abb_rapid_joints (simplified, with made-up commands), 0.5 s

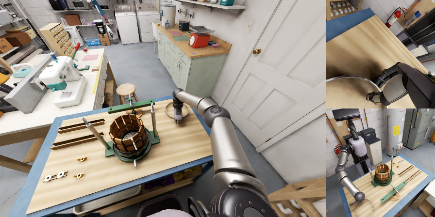R joints 85 33 69 48 -66 -91 -154, 542 -250 879, 23 -6 -97, -94 25 -24, 18, tips 13 9 105, 17 36 99, 3 42 102, -8 34 55. Torso joints 825. Base. Head -16 47. Camera 128 -24 1498, 65 -18 -73, -27 -96 0
MoveAbsJ [85.2,32.5,69.1,47.5,-66.3,-90.7,-153.6], v10, fine, tool0;
g_MoveTo 17.5;
Set_thumb [12.6,9.2,104.8];
Set_index [17.0,36.5,99.0];
Set_middle [3.4,42.2,102.1];
Set_ring [-8.4,33.7,55.4];
Set_torso [825.5];
Set_base [0.0,0.0,0.0];
Set_head [-15.8,47.2];

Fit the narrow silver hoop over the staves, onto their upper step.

g_MoveTo 0.1;
Set_thumb [14.3,41.6,101.2];
Set_index [17.0,36.4,99.0];
Set_middle [3.6,42.7,102.2];
Set_ring [-8.4,33.7,55.5];
Set_base [0.0,0.1,0.0];
